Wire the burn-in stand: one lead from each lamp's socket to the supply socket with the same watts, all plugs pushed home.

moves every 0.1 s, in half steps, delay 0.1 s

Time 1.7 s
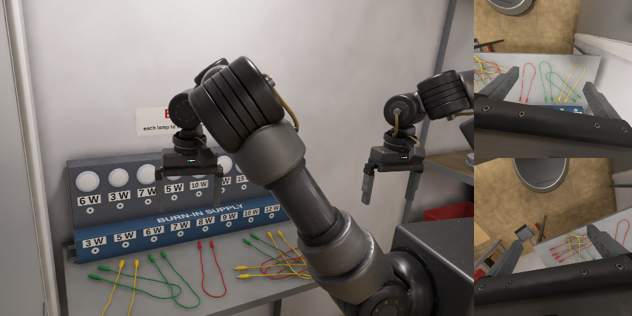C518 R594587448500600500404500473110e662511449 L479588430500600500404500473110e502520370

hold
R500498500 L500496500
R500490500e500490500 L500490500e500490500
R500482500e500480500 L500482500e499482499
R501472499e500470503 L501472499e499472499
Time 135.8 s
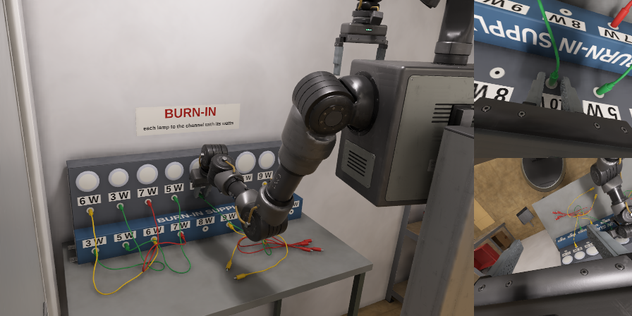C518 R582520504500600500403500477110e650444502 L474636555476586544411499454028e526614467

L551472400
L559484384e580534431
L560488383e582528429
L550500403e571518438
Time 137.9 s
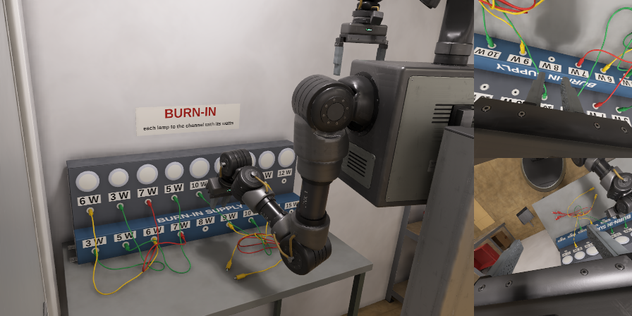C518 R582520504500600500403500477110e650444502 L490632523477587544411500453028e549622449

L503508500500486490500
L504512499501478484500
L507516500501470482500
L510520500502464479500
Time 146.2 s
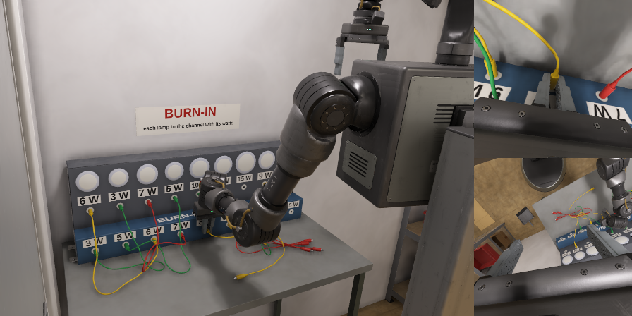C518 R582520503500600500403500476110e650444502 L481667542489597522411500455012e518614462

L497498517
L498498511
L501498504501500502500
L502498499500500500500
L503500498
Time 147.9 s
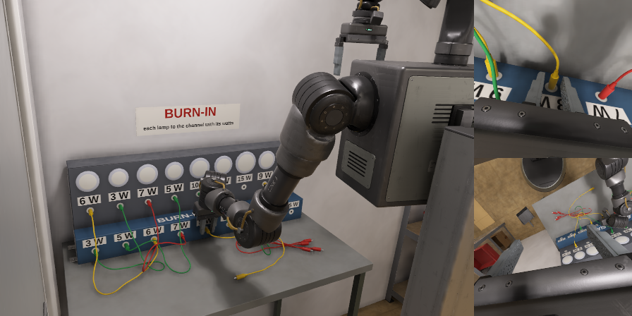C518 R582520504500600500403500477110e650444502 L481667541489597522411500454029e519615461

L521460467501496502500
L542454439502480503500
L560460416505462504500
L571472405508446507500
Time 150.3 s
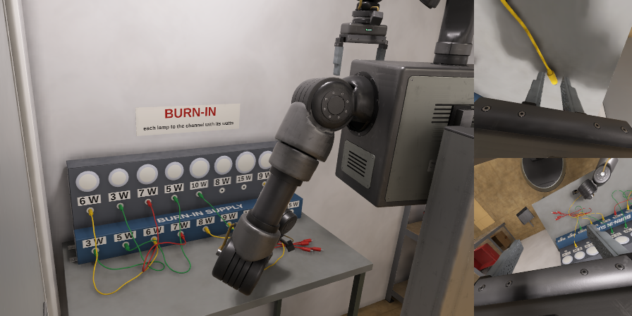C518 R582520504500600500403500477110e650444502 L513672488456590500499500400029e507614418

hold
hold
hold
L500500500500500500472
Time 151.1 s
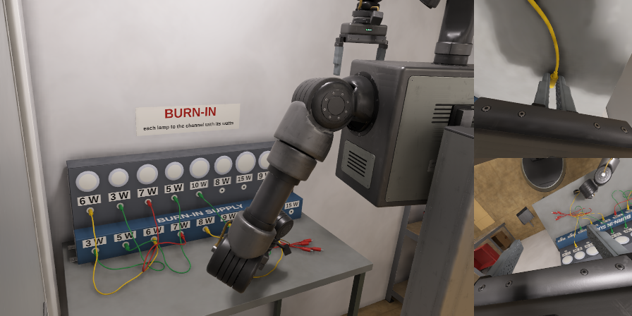C518 R582520504500600500403500477110e650444502 L511674488456590501499500400011e506613419

hold
L501494502
L500470510500504500500
L498442521500508500500e536514495
L495428551500520500500
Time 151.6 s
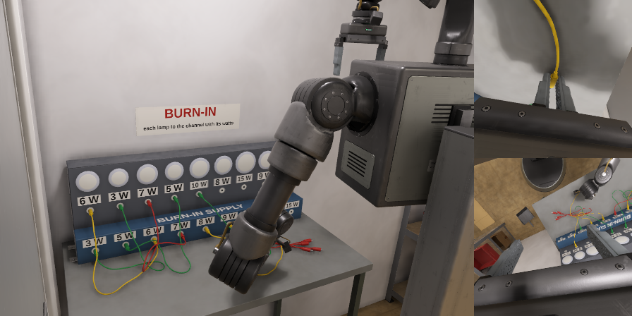C518 R582520504500600500403500477110e650444502 L511668490457590502496500400011e509615418

L493430578498532501500
L488438601498542501500
L485446611500548500500
L484452613500554500500
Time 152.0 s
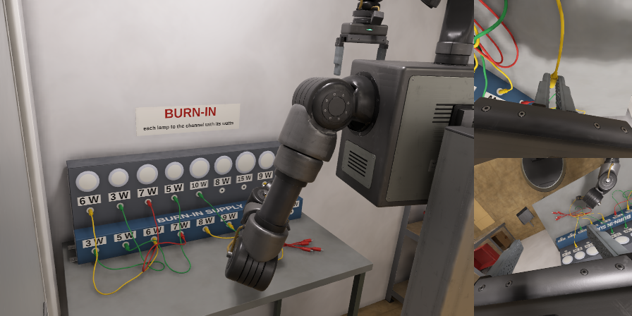C518 R582520504500600500403500477110e650444502 L509656508459590512470499405011e515618428

L488452611501556502500
L488452608503556500500
L488450608502558499500
L485454611500556500500
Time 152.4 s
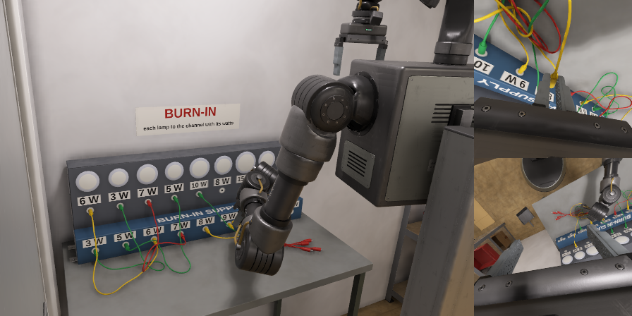C518 R582520504500600500403500477110e650444502 L506646531467590528435500424011e523620444

L480460611501552502500
L470468614501546502500
L465476608500540500500
L463486592500528500500
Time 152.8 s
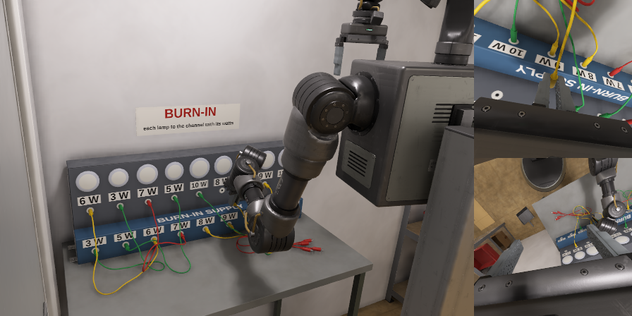C518 R582520504500600500403500477110e650444502 L502640551476590537416500446011e528617459

L468494568500514500500
L479498538
hold
hold
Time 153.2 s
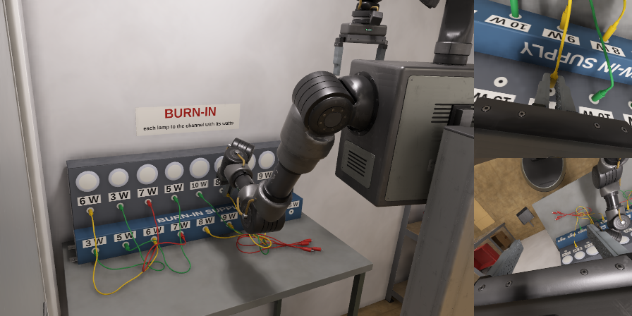C518 R582520504500600500403500477110e650444502 L496639563480590538411500454011e523611472

hold
hold
L496500508500502500500
L492500516
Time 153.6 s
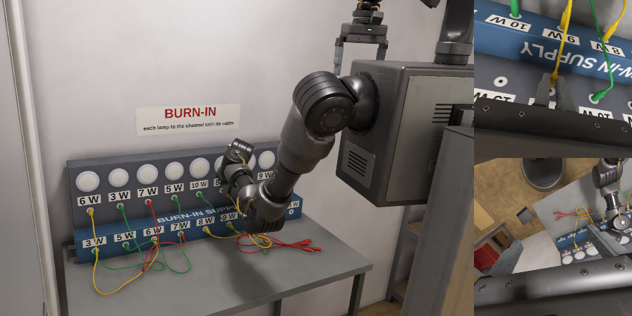C518 R582520504500600500403500477110e650444502 L497639563480590538411500454011e523611472

L488500521503500500500
L488500521
L489498526e473486515
L489498528504500502500e471484514
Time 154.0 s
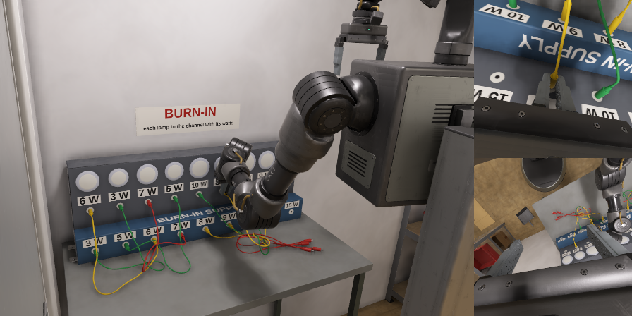C518 R582520504500600500403500476110e650444502 L494639566480590539411500454011e520610474

L491500524e476488505
Le484494499
L494500519
hold
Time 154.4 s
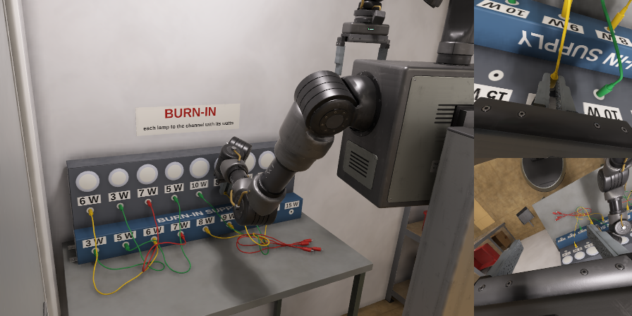C518 R583519503500600500403500476110e650444502 L494639567479590538411499454011e517608476

hold
L499500508503502500500
L503500500500500500500
L503500498
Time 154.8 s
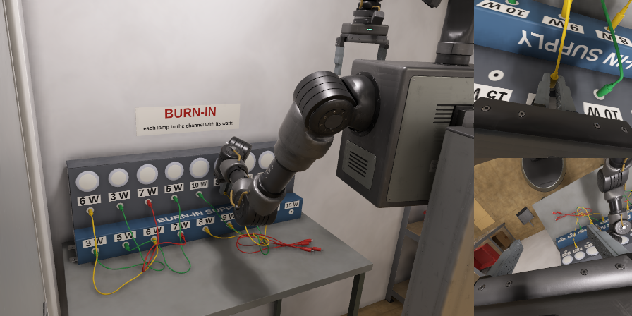C518 R582520503500600500403500477110e650444502 L494639567479590538411499454011e517608476

L503500498
hold
hold
hold
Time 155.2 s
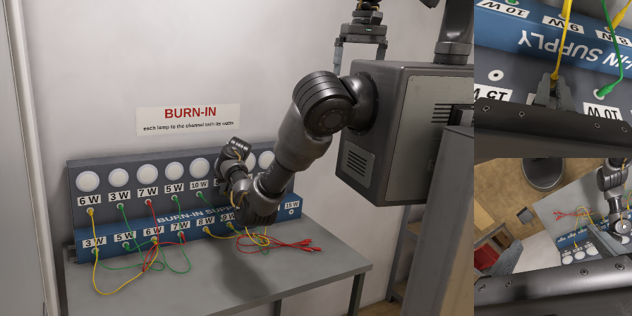C518 R582520504500600500403500477110e650444502 L494639567479590538411499454011e518608475

L500500500500500500500
hold
hold
hold
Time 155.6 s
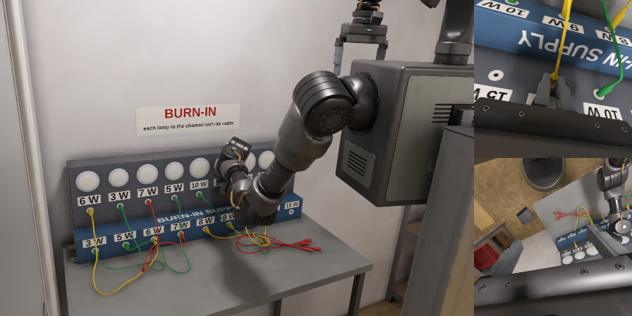C518 R582520504500600500403500477110e650444502 L494639567479590538411499454011e518608475

L502500499500500500517
hold
hold
hold
L504490492
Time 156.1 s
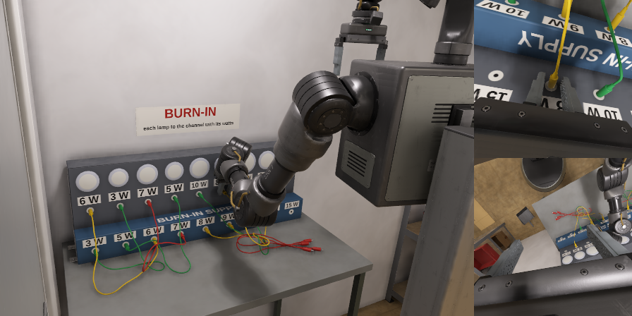C518 R582520504500600500403500477110e650444502 L494639567479590538411499454028e518608475

L513472478
L527462455503502500500
L541466425507502502500
L561480410509500506500
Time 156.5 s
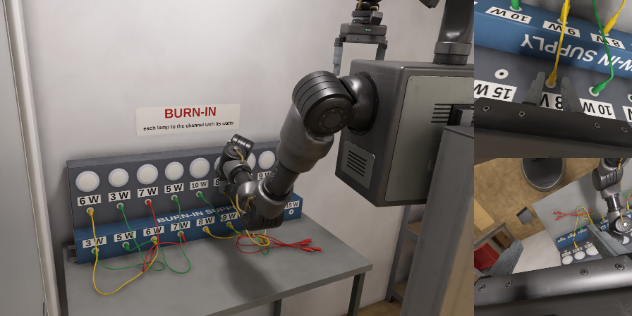C518 R582520504500600500403500477110e650444502 L497634561479589540411499455028e529613471

L585496423510498507500
L603506451513500508500
L613512481515500507500
L617516500516502505500e388480483
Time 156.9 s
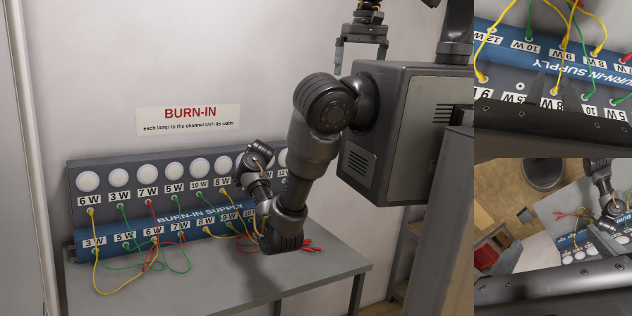C518 R583520504500600500403500477110e650444502 L515632547474584547411499454028e527618455

L617518510516502505500e388458533
L617518513515502507500e411446571
L622520514515500507500e445444598
L622524514514500505500e485446608
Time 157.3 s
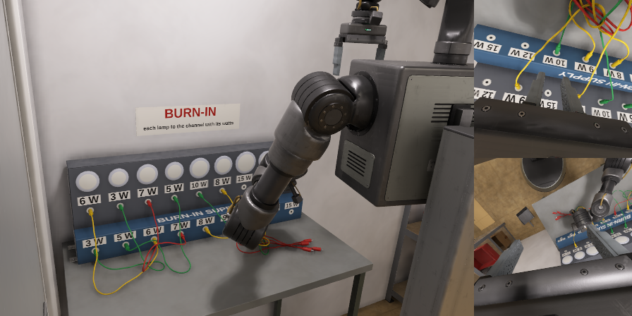C518 R582520504500600500403500477110e650444502 L538635549470577557411499454028e508608467

L616536516512502503500e515448611
L602548517511502504500e533448605
L561558515507500502500e525454584
L525558514504500502500e514458562
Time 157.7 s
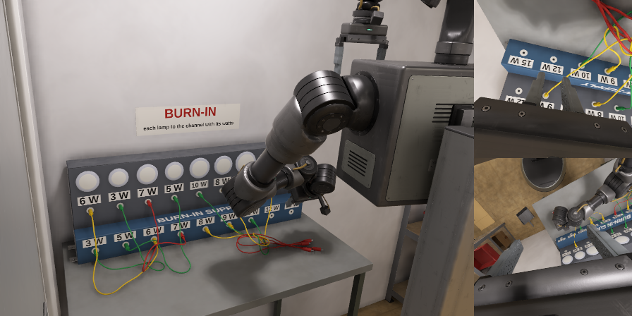C518 R582520504500600500403500477110e650444502 L560643553467570563411500455028e512598488

L500538507e501472534
Le498490511
hold
L500500497
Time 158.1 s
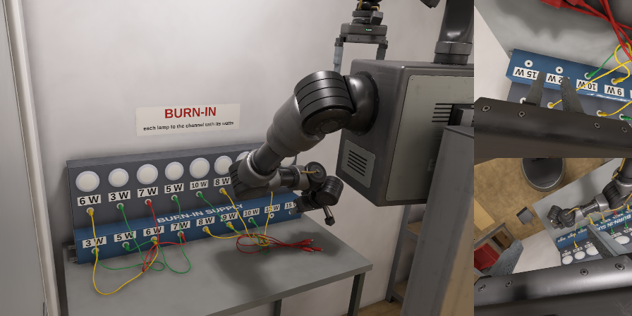C518 R582520504500600500403500477110e650444502 L561649554467569564411500454028e513594492

hold
hold
hold
L498500501e509502506
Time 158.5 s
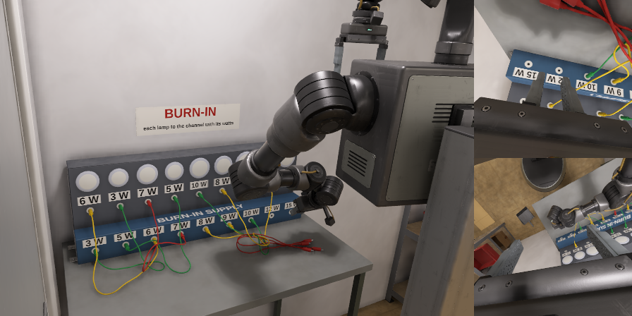C518 R582520504500600500403500477110e650444502 L561649554467569564411500455028e513595492

Le514502505
hold
hold
hold
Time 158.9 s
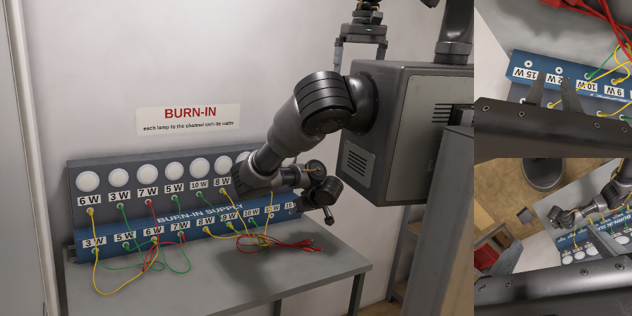C518 R582520504500600500403500477110e650444502 L561649554467569564411500455028e514595492

hold
L508516484499504498500
L515530469496510498500
L515530469482528493500
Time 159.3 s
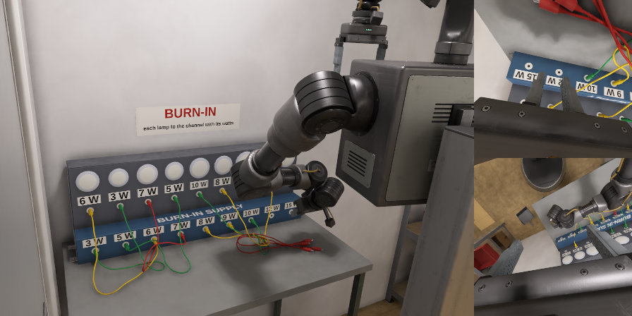C518 R582520504500600500403500477110e650444502 L563652551469570564410500457028e514594493

L512520479466548488500e454464512
L508516487448558486500e459458518
L506514488437560489500e481458529
L505512486438560496500e501458539
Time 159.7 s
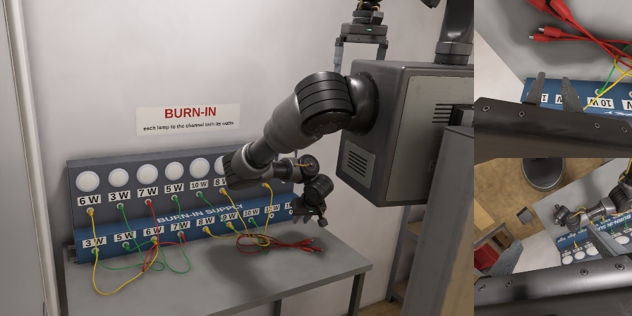C518 R582520504500600500403500477110e650444502 L564656548492586550401499487028e507589495

L505510486447560502500e510448550
L506508488468562504500e500452537
L506508491492560499500
L506512488514560492500
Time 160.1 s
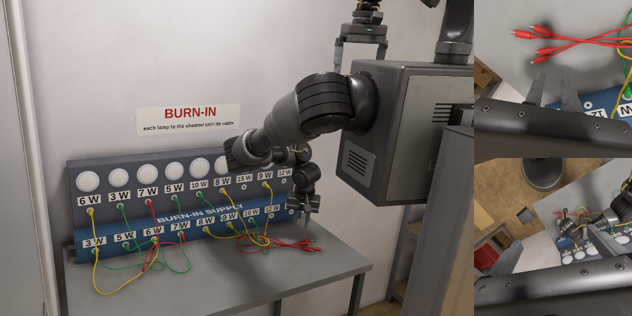C518 R583520505500600500403500477110e650444502 L566658545508597522406500534028e506579502

L505514486528560484500
L503514488533560478500
L503514488529558476500
L506518491520550483500
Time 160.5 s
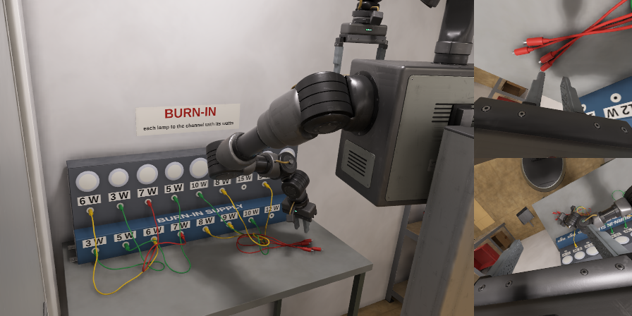C518 R582520504500600500403500477110e650444502 L567661543528591531425500566028e495581493

L508524494510538490500
L508520497504522495500
hold
hold
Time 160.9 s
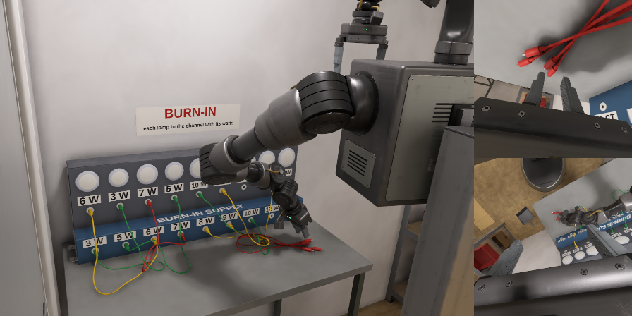C518 R582520504500600500403500477110e650444502 L568665542541586529442500581028e491583488

hold
hold
hold
L520500513500512503489
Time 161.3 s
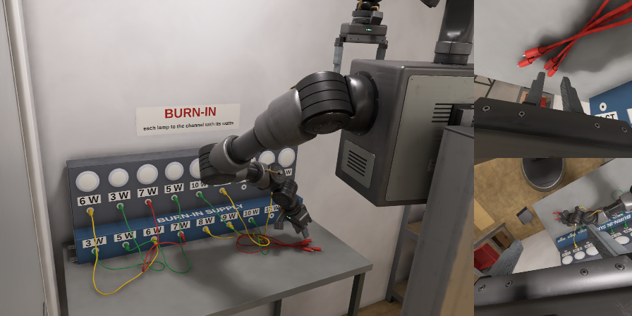C518 R582520504500600500403500477110e650444502 L568665542541586529442500581028e491583487

L539502526500524503500
L554508532500530500500
L551520525500526500500
L535530514500518500500
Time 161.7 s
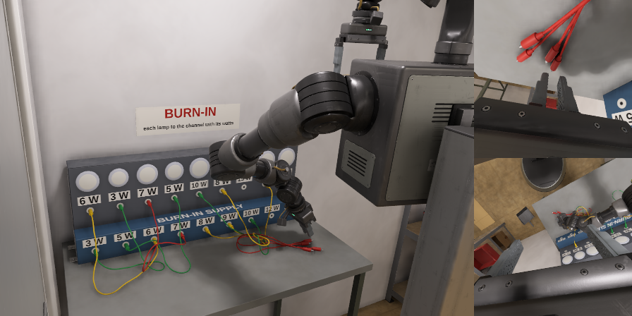C518 R582520504500600500403500477110e650444502 L575666546545587523455500589017e497582494

L514536505
L497534502500498500500
L489524506500488500500
L482512509500482500500
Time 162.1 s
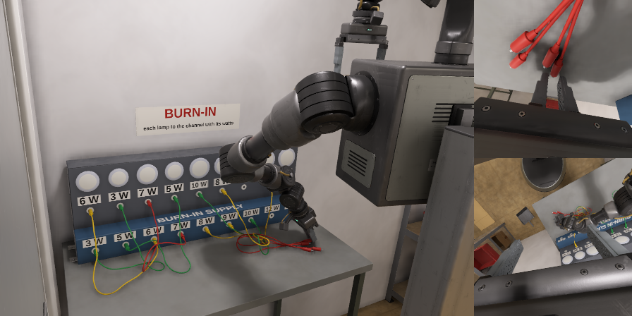C518 R582520504500600500403500477110e650444502 L577673548545587521457500590017e504585496

L477506509500478500500
L478502504500480500500
L479500498500486500500
L485500496
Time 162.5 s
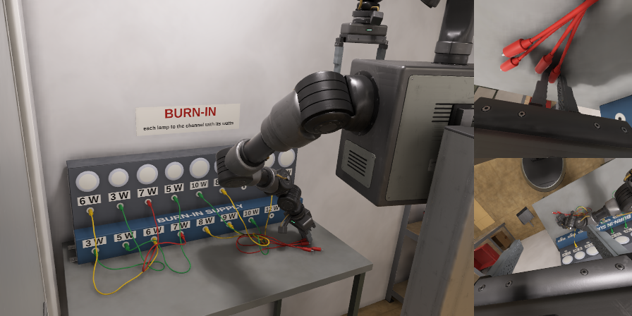C518 R582520504500600500403500477110e650444502 L573674549542587527446500584017e501587493

hold
hold
hold
L502500499501500502483
